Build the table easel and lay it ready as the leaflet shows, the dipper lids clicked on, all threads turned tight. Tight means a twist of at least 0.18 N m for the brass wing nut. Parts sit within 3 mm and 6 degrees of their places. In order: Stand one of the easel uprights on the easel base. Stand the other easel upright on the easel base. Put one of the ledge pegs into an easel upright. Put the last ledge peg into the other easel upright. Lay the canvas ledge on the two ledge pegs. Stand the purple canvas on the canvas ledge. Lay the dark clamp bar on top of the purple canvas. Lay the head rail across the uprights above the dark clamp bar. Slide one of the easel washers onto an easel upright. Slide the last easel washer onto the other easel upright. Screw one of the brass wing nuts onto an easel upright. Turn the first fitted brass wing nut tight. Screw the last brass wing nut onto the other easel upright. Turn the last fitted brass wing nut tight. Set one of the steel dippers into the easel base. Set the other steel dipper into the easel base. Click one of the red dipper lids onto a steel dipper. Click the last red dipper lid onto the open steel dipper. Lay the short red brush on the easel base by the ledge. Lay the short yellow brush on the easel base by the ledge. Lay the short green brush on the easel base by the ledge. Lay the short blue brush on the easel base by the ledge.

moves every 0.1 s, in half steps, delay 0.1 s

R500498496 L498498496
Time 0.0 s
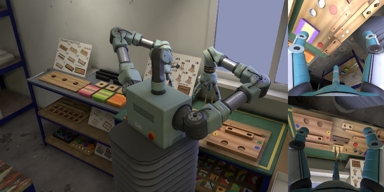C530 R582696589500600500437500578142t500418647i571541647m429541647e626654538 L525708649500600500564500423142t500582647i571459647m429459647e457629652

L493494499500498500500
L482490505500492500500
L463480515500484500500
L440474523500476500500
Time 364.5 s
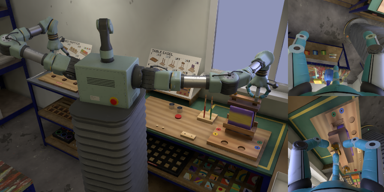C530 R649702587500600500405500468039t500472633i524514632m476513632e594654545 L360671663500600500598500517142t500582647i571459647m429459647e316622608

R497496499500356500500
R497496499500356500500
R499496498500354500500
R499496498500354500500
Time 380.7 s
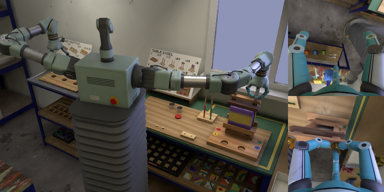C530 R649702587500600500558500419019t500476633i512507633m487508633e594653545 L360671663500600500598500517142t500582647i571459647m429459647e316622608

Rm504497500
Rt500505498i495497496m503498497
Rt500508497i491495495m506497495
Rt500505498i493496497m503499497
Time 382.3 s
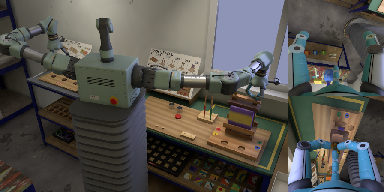C530 R649702588500600500409500460013t500480632i511506633m489504631e594654546 L359671663500600500598500517142t500582647i571459647m429459647e316622608

R501498497502644499500
R500498496502644499500
R502498495502642499500
R501498493500642500500e500498500
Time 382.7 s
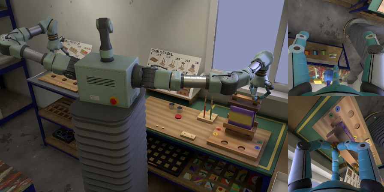C530 R649702588500600500408500538013t500481632i511506633m489504631e594655546 L359671663500600500598500517142t500582647i571459647m429459647e316622608

R502498495500642500500
R500498496500644500500
R499498494500644500500
R497498495500644500500
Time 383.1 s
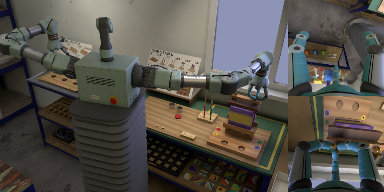C530 R650702587500600500463500593013t500481632i511506633m489504631e594655546 L359671663500600500598500517142t500582647i571459647m429459647e315621608

R497498495500644500500
R497498495500642500500
R495498496500642500500
R495498496500642500500
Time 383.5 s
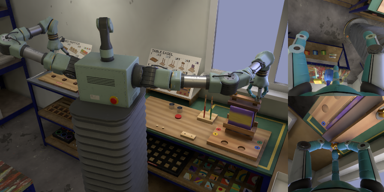C530 R650702587500600500542500591013t500481632i511506633m489504631e594655546 L360671663500600500598500517142t500582647i571459647m429459647e315621608

R494498497500644500500
R494498497500644500500
R494498497500620500500
R494498497500576500500
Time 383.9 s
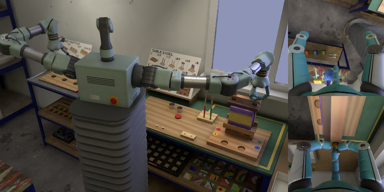C530 R650702587500600500594500533013t500481632i511506633m489504631e594656545 L360671663500600500598500517142t500582647i571459647m429459647e315621608

hold
hold
R495498498
hold
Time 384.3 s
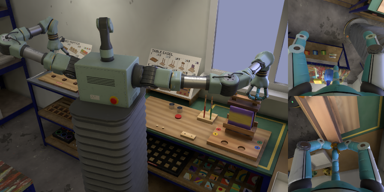C530 R650702587500600500600500510013t500481632i511506633m489504631e594656545 L360671663500600500598500517142t500582647i571459647m429459647e315621608

hold
Rt500502498i494496494m504500496
R495496498t500496501i505503498m494506500
R495494498t500492501i513507500m487510502
Rt500491501i514508501m486510503
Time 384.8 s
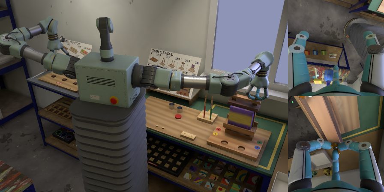C530 R649702587500600500600500510023t500477632i515509631m484509631e594656545 L360671663500600500598500517142t500582647i571459647m429459647e315621608

R497492499t500495500i510505501m491505501
R497494499500492500500i504502500
R497496499500452500500
R497498499499406498500
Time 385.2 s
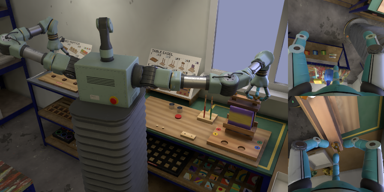C530 R649702587500600500599500517040t500472632i524514632m476514632e594656546 L359671663500600500598500517142t500582647i571459647m429459647e315621608

R498496496499368498500
R496496497500352500500
R498496496500348500500
R497498499500346500500
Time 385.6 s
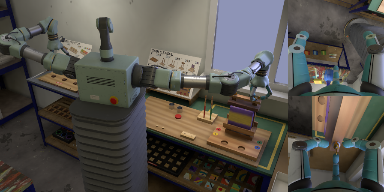C530 R649702587500600500559500581040t500472632i525514632m475514632e594655545 L360671663500600500598500517142t500582647i571459647m429459647e315622608

R499498498499346498500
R497498499499344498500
R497498499497344499500
R497498499498344501500
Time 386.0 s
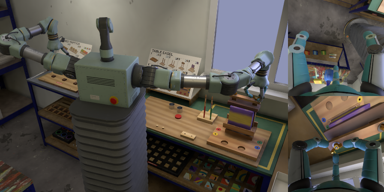C530 R649702587500600500476500597040t500472632i525514632m475514632e594654545 L360671663500600500598500517142t500582647i571459647m429459647e315621608

R497498499500346500500
R497498499500346500500
R499498498500346500500
R499498498499346498500
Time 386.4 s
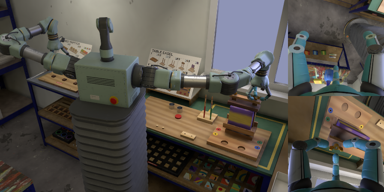C530 R649702587500600500410500544040t500472632i525514632m475514632e594654545 L360671663500600500598500517142t500582647i571459647m429459647e315621608

R499498498499346498500
R497498499499344498500
R497498499500344500500
R497498499500344500500
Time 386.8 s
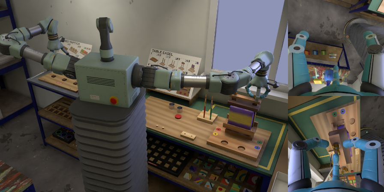C530 R649702587500600500408500460040t500472632i525514632m475514632e594654545 L360671663500600500598500517142t500582647i571459647m429459647e315621608

R497498499500346500500
R497498499500346500500
R499496498499346498500
R499498498499346498500t500506500i497498500m503498500
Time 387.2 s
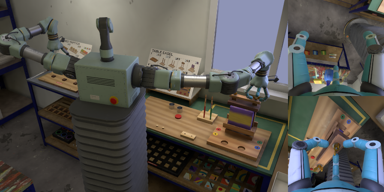C530 R649702587500600500472500404040t500472632i525514632m475514632e594653545 L360671663500600500598500517142t500582647i571459647m429459647e315621608

R499498498499344498500t500507500i496498500m504498500
R497498499500352500500i496498500m504498500
R497498499498394501500t500503500i496498500m504498500
R497496499500440500500t500502500i496498500m504498500
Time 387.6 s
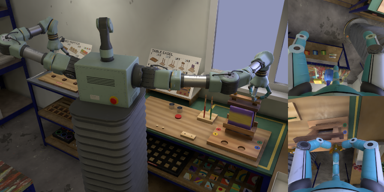C530 R649702587500600500550500413029t500479633i520512632m480511632e594653545 L360671663500600500598500517142t500582647i571459647m429459647e315621608

Rt500502500i496498500m504498500
Rt500503500i496498500m504498500
Rt500503500i496498500m504498500
R498498496t500504500i496498500m504498500
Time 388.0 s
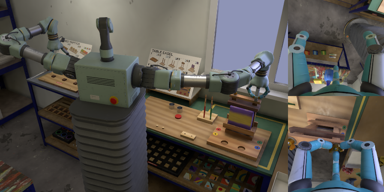C530 R649702588500600500559500419020t500482633i516509632m484509632e594653545 L360671663500600500598500517142t500582647i571459647m429459647e315621608

Rt500504500i496497500m504498500
Rt500504500i496497500m502499500
Rt500504500i495498500m499500500
Rt500502500i495498500
